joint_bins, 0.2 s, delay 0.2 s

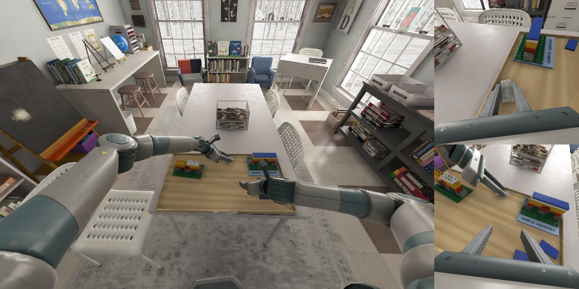R joints 40 50 -72 134 -165 80 70, 537 -202 83, 63 10 -77, 16 -99 0, 80. L joints 76 7 -113 59 -61 21 -38, 745 -128 27, 24 -65 -72, -94 -35 0, 31. Torso joints 717. Base. Camera 139 -9 712, 73 -7 -68, -9 -100 0

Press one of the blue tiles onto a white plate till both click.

130 138 129 129 135 114 120 159 134 131 124 137 127 126 135 1 128 128 128 128
